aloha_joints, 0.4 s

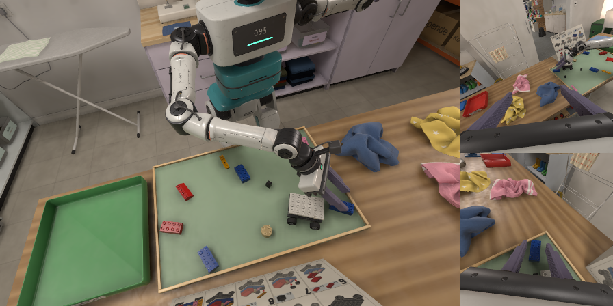R joints 78 24 -80 71 -104 46 3, 690 -24 71, 51 49 -71, 69 -72 0, 50. L joints -11 81 82 121 -66 97 4, 335 368 409, 76 -34 -55, -48 -87 -13, 128. Torso joints 324. Base. Camera 815 -379 674, -57 18 -80, 41 91 -9
[-0.188, 1.414, 1.429, 2.111, -1.155, 1.701, 0.071, 1.00, 1.365, 0.427, -1.396, 1.244, -1.809, 0.811, 0.053, 0.39, 0.324, 0.000, 0.000, 0.000]

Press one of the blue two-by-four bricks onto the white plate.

[-0.187, 1.414, 1.429, 2.112, -1.155, 1.702, 0.071, 1.00, 1.334, 0.403, -1.405, 1.204, -1.827, 0.772, 0.034, 0.39, 0.324, 0.000, 0.000, 0.000]
